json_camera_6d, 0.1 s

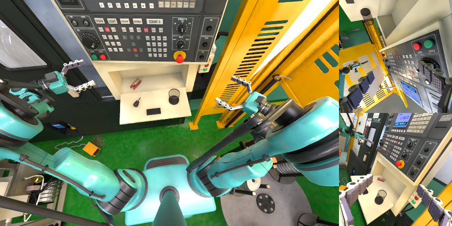R 245 -112 605, -76 -54 35, 62 -77 14, 116. L -373 -191 624, 84 -45 30, -52 -81 25, 116. Camera 1713, 0 -45 -89
{"right": {"position": [0.245, -0.112, 0.605], "rotation": [-0.196, -0.327, -0.924, 0.618, -0.773, 0.142], "gripper": 0.116}, "left": {"position": [-0.373, -0.191, 0.624], "rotation": [-0.134, 0.374, 0.918, -0.524, -0.813, 0.255], "gripper": 0.116}}

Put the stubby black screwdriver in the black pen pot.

{"right": {"position": [0.245, -0.112, 0.605], "rotation": [-0.196, -0.327, -0.924, 0.618, -0.773, 0.142], "gripper": 0.116}, "left": {"position": [-0.369, -0.187, 0.636], "rotation": [-0.152, 0.409, 0.900, -0.543, -0.795, 0.269], "gripper": 0.108}}
